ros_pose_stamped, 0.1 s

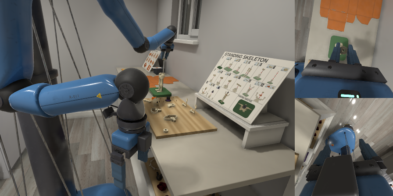R 306 -235 138, -1 0 -100, -38 -92 0, 94. L 348 795 298, -20 48 -86, 93 37 -1, 25. Base. Camera 381 -577 466, -11 93 -35, 99 12 2
right_pose: {position: {x: 0.3061, y: -0.2345, z: 0.1383}, orientation: {x: 0.981, y: -0.196, z: -0.003, w: 0.002}}
right_gripper: {position: 0.0940}
left_pose: {position: {x: 0.3483, y: 0.7950, z: 0.2977}, orientation: {x: -0.543, y: -0.796, z: -0.147, w: 0.223}}
left_gripper: {position: 0.0246}
base: {forward: 0.0000, left: 0.0000, turn_left: 0.000}

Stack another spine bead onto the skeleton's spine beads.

right_pose: {position: {x: 0.3061, y: -0.2349, z: 0.1382}, orientation: {x: 0.981, y: -0.196, z: -0.003, w: 0.002}}
left_pose: {position: {x: 0.3486, y: 0.7950, z: 0.2930}, orientation: {x: -0.542, y: -0.796, z: -0.149, w: 0.224}}
left_gripper: {position: 0.0000}
base: {forward: -0.0001, left: 0.0001, turn_left: 0.000}
